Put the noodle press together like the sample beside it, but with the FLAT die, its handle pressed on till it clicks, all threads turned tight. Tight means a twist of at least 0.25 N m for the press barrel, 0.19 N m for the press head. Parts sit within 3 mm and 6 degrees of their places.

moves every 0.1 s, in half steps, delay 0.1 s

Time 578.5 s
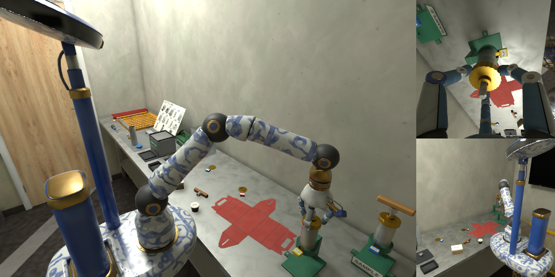C524 R583638394506600508404504527053t500465646i529517646m470517646e505564421

R498502501499540502500e529560585
Ri489494497m516493495
R499500502500504500500
Rt500511497i487494496m516492495
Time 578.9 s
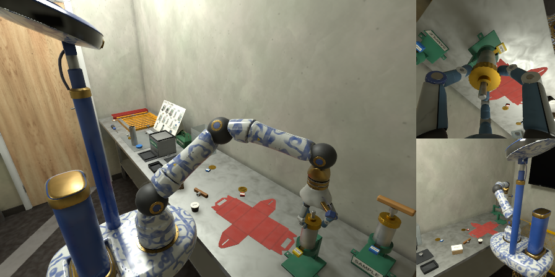C524 R583638394507600506412504548053t500464646i528517646m469517646e508571432

Ri488494496m515492495
R500502500500498500500t500505499i494497498m507496498
R498502499500494500500t500499500i499500500m499500500
R498502499500492500500i501500500m499501500
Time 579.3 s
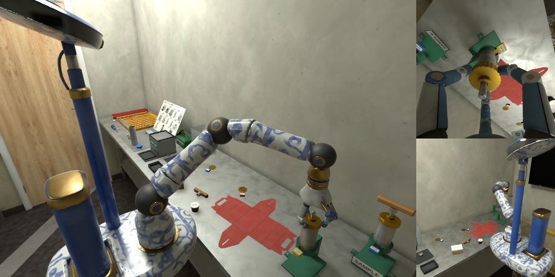C524 R583638394508600506412504547054t500464646i529517646m469517646e508571432

R500502500500490500500t500499500i501501500m499501500
R499502502498466499500t500498500i502501500m499502500
R499500502497426497500t500497500i503502500m498502500e498494491
R500498500493398496500t500494500i507504500m495503500
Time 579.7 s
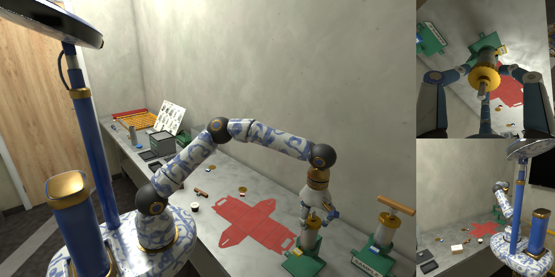C524 R583638395507600506402506521060t500460646i531519646m467519646e508570431

R502498499490390497500i507503500
R502498501492388498500t500497500
R502498501492388500500m498501501
R500500500492388500500
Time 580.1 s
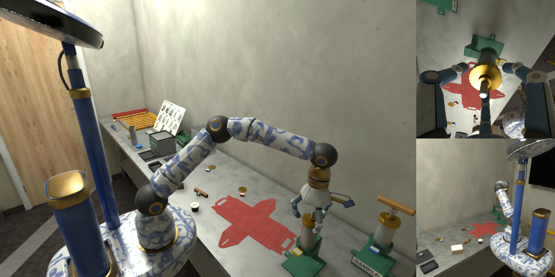C524 R583638395505600505412507452070t500456646i537521646m463521646e507568428

R502498501494388500500
R502498501495388503500
R502498501495388503500
R502500501496388501500
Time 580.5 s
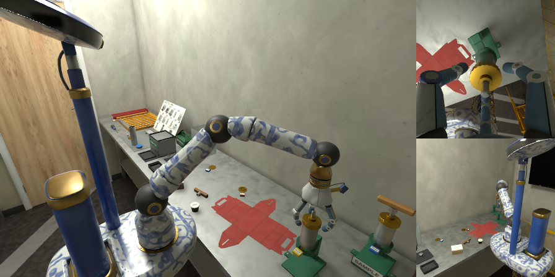C524 R583638395502600502474503403072t500456646i538521646m462522647e507566423

R500500500498388501500e500496485
R500498500498390501500
R500500500498390501500
R500500500499388502500
